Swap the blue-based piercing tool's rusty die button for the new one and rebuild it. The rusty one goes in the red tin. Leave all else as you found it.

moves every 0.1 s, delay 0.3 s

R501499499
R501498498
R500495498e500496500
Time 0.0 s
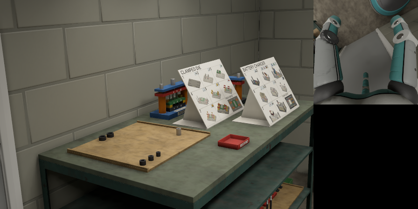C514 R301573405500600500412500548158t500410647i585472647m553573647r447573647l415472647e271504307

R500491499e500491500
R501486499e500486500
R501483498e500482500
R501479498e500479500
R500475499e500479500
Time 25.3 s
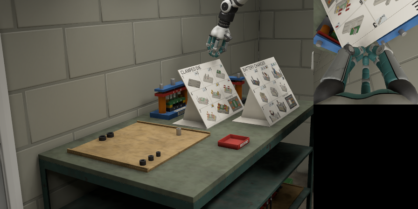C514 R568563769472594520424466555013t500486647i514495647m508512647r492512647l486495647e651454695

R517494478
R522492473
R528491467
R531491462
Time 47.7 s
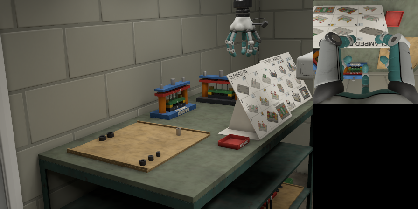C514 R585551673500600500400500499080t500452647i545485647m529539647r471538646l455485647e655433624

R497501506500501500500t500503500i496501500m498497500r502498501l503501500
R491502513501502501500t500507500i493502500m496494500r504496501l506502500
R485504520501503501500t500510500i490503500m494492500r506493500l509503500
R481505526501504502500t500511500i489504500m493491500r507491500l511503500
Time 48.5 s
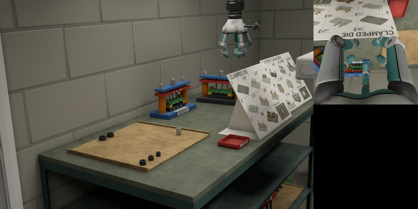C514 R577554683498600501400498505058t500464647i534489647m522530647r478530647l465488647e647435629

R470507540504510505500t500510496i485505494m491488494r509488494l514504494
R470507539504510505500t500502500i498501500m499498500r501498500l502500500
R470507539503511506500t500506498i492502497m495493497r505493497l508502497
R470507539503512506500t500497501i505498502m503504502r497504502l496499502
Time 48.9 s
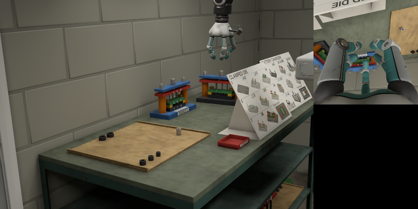C514 R563557700493600506402493518042t500471647i527491647m517523647r483523646l472491647e636441640

R471507539503512506500t500497501
R470508538503511506500r497504502
R470508538503511507500
R470507539503511507500
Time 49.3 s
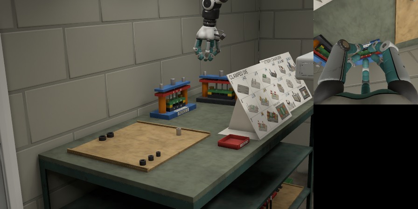C514 R549561717488599512407484534032t500475645i522493645m514519645r486519645l478493645e626449650

R470507539503511507500
R470507539503510507500
R470507539502510506500
R471507538502509506500
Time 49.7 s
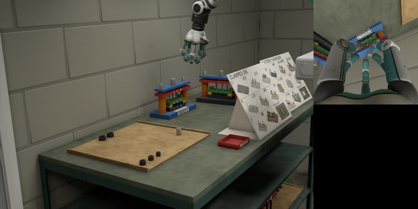C514 R535565734481597517416475548038t500473646i526492646m516521646r484522646l475492646e617461659

R473510534502507506500
R476513530501506505500
R483518523501505504500
R490524514501504503500
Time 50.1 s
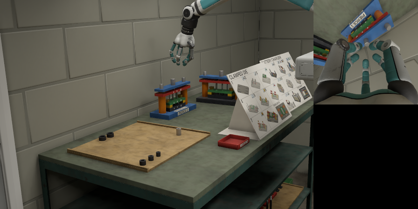C514 R521569751476594523426467559038t500473646i526492646m516521646r484522646l475492646e609478669

R496523506501503503500
R499518502
R501509500
hold
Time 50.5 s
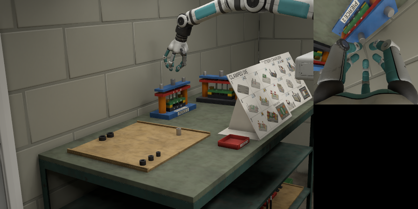C514 R514578760474593525432464564038t500473646i526492646m516521646r484522646l475492646e603498675

hold
hold
hold
hold
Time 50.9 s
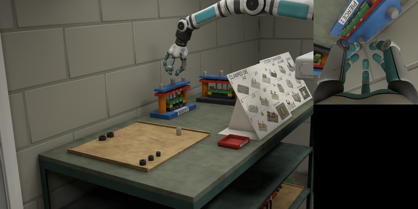C514 R513582760473593526433462564038t500473646i526492646m516521646r484522646l475492646e603501675

R502499499
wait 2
R501499499
R500504500
R499509501
R500513502
R501513501
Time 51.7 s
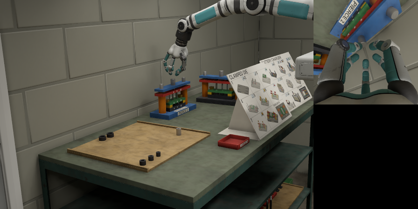C514 R513582760473593526433462564038t500473646i526492646m516521646r484522646l475492646e603501675

R502514500
R501513499
R501512499
R501510499
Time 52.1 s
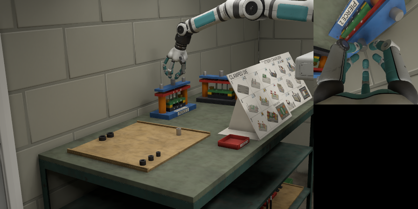C514 R513587761473593526433463564038t500473646i526492646m516521646r484522646l475492646e602506676

R502505499
hold
hold
Rt500501500i499500500m499499500r501499500l501500500
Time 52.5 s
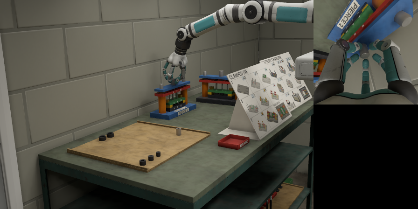C514 R513593761473593526433462564038t500473646i526492646m516521646r484522646l475492646e602510676

Rt500505500i496501500m497496500r503496500l504501500
Rt500508500i493502500m495494500r505494500l507502500
Rt500510500i490503500m494492500r506492500l510503500
Rt500511500i489504500m493491500r507491500l511504500
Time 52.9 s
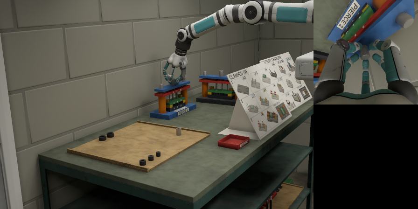C514 R513594761473593526433462564037t500473646i525492646m515521646r485521646l475492646e602510676

Rt500504498i495502497m497496497r503495497l506502497
Rt500513491i486505489m490486488r511484487l518506487
Rt500522484i475508479m483476477r518474475l529509476
Rt500518488i481506486m486480484r515478482l524507483
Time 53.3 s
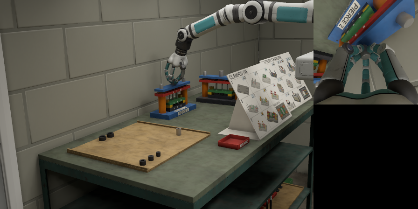C514 R513593761473593526433462564023t500481649i516495647m511515648r489517649l481494649e602509676

Rt500516491i483505490m487483487r513480485l522507486
Ri484505490
Rt500516491
hold
R501498499501500500500
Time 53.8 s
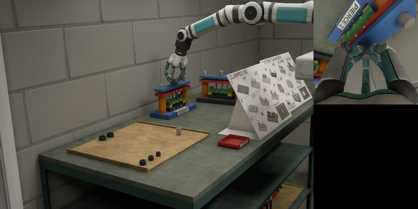C514 R513594761473593525433463564021t500481646i515495644m510514645r489515646l482494646e602510676

hold
hold
hold
hold
hold
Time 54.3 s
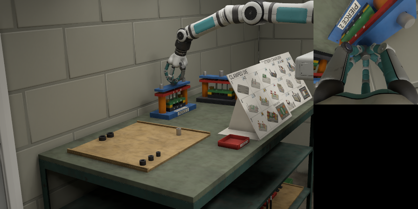C514 R513594761473593526433463564021t500481646i515495644m510514645r489515646l482494646e602510676

hold
Rt500516490i484504490m487483486r513480484
R501497499
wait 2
R501489499i485504491l522507485
R501480499
R501469499t500518490i483505490m486483486r514479484l524508484
R501460498t500520488i480507487m484481484r516477481l526509481
R503452490t500522486i474509480m483477479r518476479l529510478
R504456481t500523485i473510478m482477478r518475478l530511477
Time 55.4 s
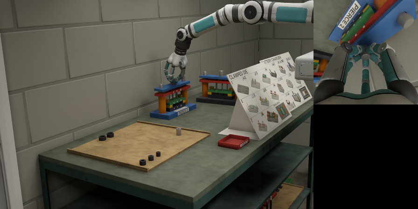C514 R513592761474593525432464564020t500481646i516494645m510513645r489514645l482493646e602509676

R505475468500500500500
R506495458l530510477
R506504452
R506505450
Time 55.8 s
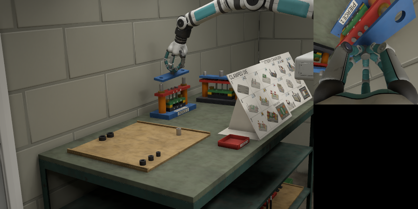C514 R513577757473593526433462564019t500481646i515494645m511512645r490514645l483494645e604493673

R507506449499500500500
R507507448
R507506448499500499500
R507507448
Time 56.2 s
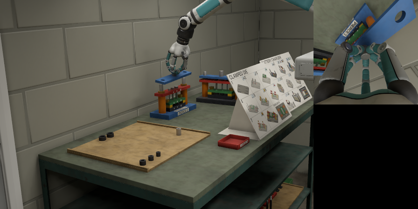C514 R515579737473593526433463564019t500481645i515494644m511512645r490514645l483494645e605477663

R507507449
R507507449
R507506449499500499500m481478479r517475478l530509478
R508506448
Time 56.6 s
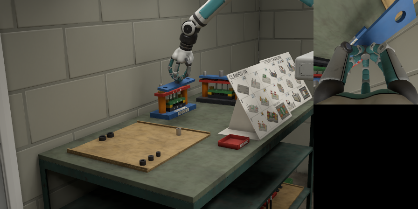C514 R517584715474593525432464564019t500481645i515494644m511512645r490514645l483494645e606468653

R508507449
R507507449
R507507449499500499500
R507507449
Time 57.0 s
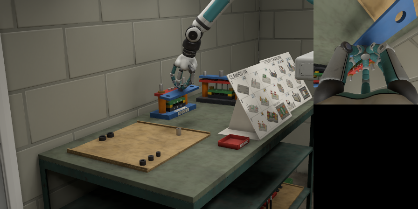C514 R520589692475594524432465565019t500481645i515494644m510512645r490514645l483494645e605462644

R507507449
R507507448499500500500
R507507448499500499500
R508507449499500499500
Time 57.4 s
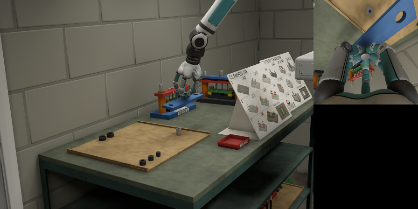C514 R522594670476594524432466565019t500481645i515494644m510512645r490514645l483494645e604460634

R508507449
R508507449499500500500
R507507449
R507507449
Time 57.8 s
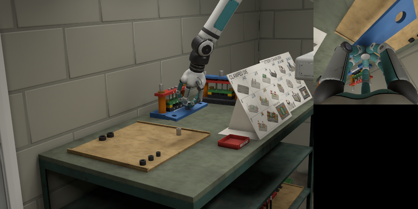C514 R525599647477595523431468565019t500481645i515494644m510512645r490514645l483494645e602459624

R507507449499500499500
R507507449
R507507449
R508507449
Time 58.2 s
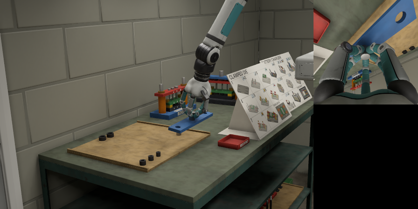C514 R527605624477595522431468565019t500481645i515494644m510512645r490514645l483494645e600461613

R507510452499500500500
R507514456
R505519468
R504523482m480479479r516475478l530509477
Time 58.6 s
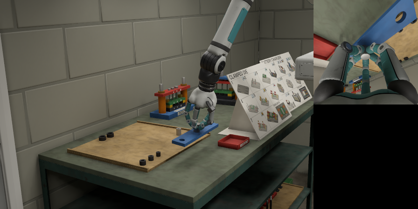C514 R530610602478595522431469566019t500481645i515494644m510512645r490514645l483493645e599465601

R503521493
R502514499
R502505500
hold
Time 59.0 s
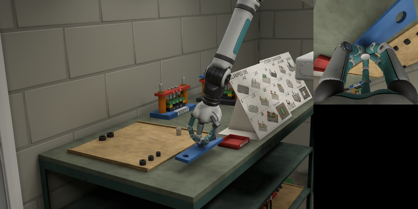C514 R531620587479595521431470566019t500481645i515494644m510512645r490514645l483493645e595473592

hold
hold
hold
R501495501
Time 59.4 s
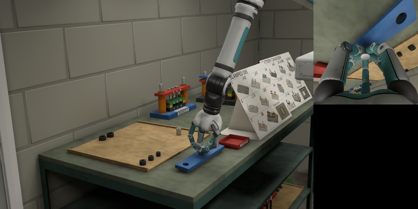C514 R531626587479595521431470566019t500481645i515494644m510512644r489514645l483493645e593477590

R502495502
R502495501
hold
hold
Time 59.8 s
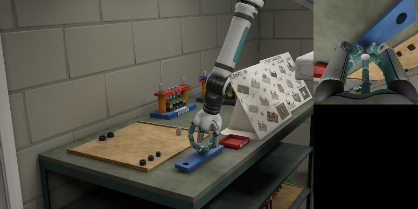C514 R531626587479595521431470566019t500481645i515494644m510512644r489514645l483493645e593477591

R503498499
R504500499
R504501499
R503500500
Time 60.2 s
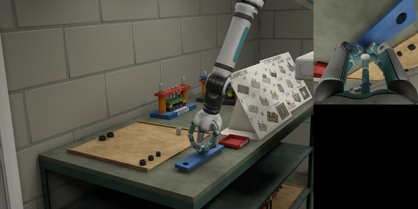C514 R531626587479595521431470566019t500481645i515494644m510513644r489514645l483493645e593477591

R503499500
Ri474509480m482478479r518475477
hold
hold
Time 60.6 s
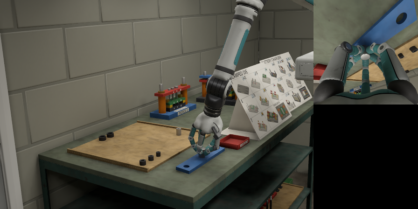C514 R532628587479595521431470566019t500482645i515494644m510513645r489514645l483493645e592478590

R502495500
hold
hold
hold
R502495500
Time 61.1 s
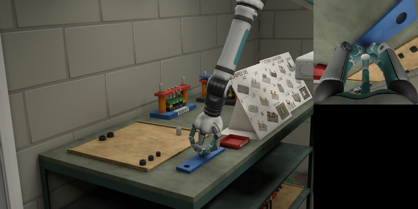C514 R532628587479595521431470566019t500482645i515494644m510513644r490514645l483493645e592478590

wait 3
R501499500t500516491i481506487m486484486r513481485l523508485
Rt500505498i494502497m496495497r504494497l507502497
Rt500499500i500499500m500499500r500499500l500499500
Ri500499500m500500499r500500499l500499500
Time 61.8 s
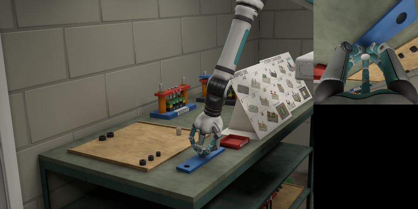C514 R532628587479595521431470566019t500482645i515494644m510513645r490514645l483493645e592478590

Rt500499500i500500499l500499500
Rt500499499i501500499m500500498r500499498l500500499
Rt500497499i503499499m501501499r499501499l497499499
Rt500495500i506498501m503505500r497504500l494498499
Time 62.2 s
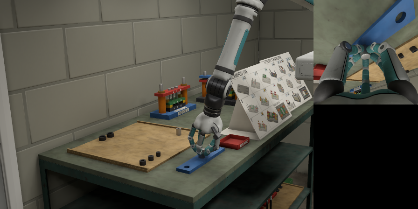C514 R532628587479595521431470566024t500480646i517494645m512515646r488516646l481493646e592478590

Rt500495501i507498502m504506501r496505500l494499500
Rr497504501
Rt500498501l498500501
Ri502500501m500501501r500501501
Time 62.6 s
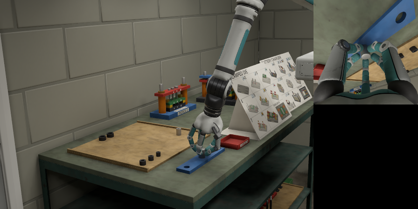C514 R532628587479595521431470566031t500476645i521492645m514518645r486519646l477492645e592478590

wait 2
R502493501
R502487501
R501485500
R501487500
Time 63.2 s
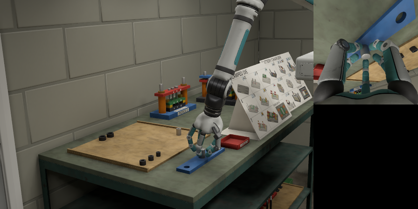C514 R532628587479595521431470566038t500473646i525492647m516522647r484522647l474491646e592478590

R502492500
hold
hold
hold
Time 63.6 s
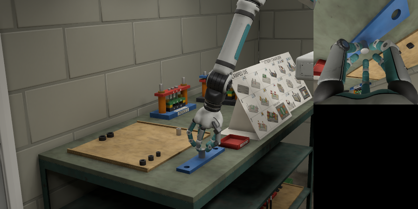C514 R532623587479595521431470566038t500473646i525492647m516522647r484522647l474491646e594474591

hold
Rt500499500i501500500m500501500
Rt500491503i513496504m506508503r495507503l488496504
Rt500470507i542486505m518524506r483524506l464489506
Rt500455504i565479495m529540503r471540503l438480497
Rt500450497i564479485m530542497r469542497l435479486
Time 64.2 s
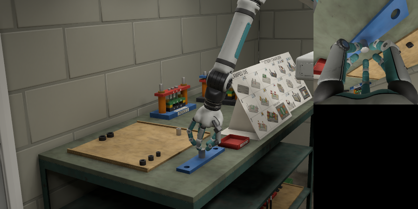C514 R532622587479595521431470566039t500473646i526492647m516522647r484522647l474491647e594474591

Rt500465494i548484479m521529494r478530494l449483479
Rt500482495m511515495l471491483
Ri512496491l485495489
Ri506498495
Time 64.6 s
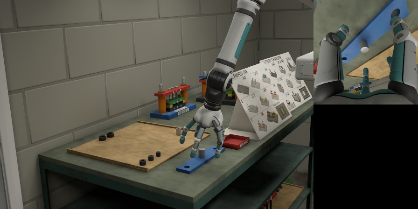C514 R532622587479595521431470566141t500421650i593470643m546563650r454563651l409470644e594474591

hold
R501499502t500503500m499499500r501499500
R500497508t500506500m497496500r503496500
R500495516t500509500m495493500r505493500
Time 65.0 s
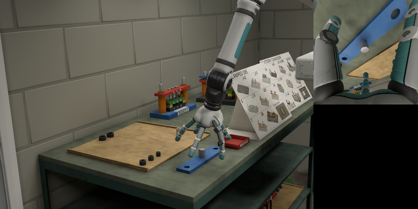C514 R532622587479595521431470566158t500410647i611464631m553573647r447573647l389464631e594474591

R499493526500499500500t500510499m495492499r506492499
R498492535t500509499m494492499r506492499
R497489543t500507500m494492500r506492500
R496488548501499501500t500505500m494492500r506492500
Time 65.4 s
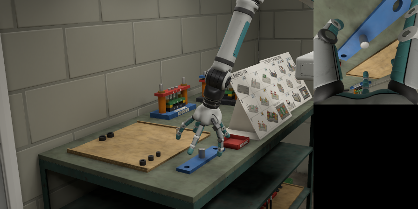C514 R532621592479595521431470566149t500418647i611463630m548567647r451567647l389464631e594473593

R497488551t500505500m494491500r506491500
R496487552501499501500t500506500m493491500r506491500
R496487552501499502500t500507500m493491500r506491500
R496487552501499502500t500508500m497496500r503496500
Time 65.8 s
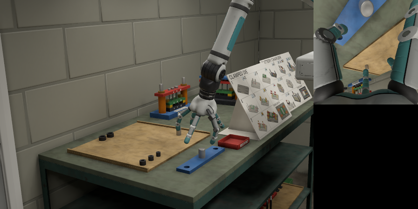C514 R530617611478595521430469565126t500428647i611463630m541557647r459557647l389464631e594469604

R496487551501499501500t500508500m497496500r503496500
R496487551501499501500t500508500m498497500r502497500
R496487552502499501500t500499501i501500499m498497500r502497500
R496487552502499502500t500509499i499501501m493489498r508489498l501500501
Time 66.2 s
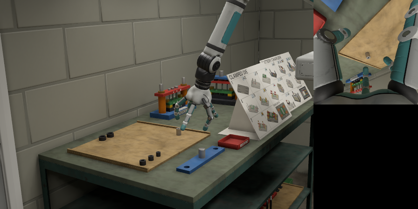C514 R527612634476595521430468563106t500437646i611463630m535548647r465548647l389464631e596466617

R496487551501499502500t500502500i502500498m500499500r501499500l498500498
R496487551501498501500t500506499i502499498m498497500r502497500l499500499
R496487552501498501500t500499501i504499496m503505501r497505501l498499498
R496487552501499501500t500499500r498503500l497499497
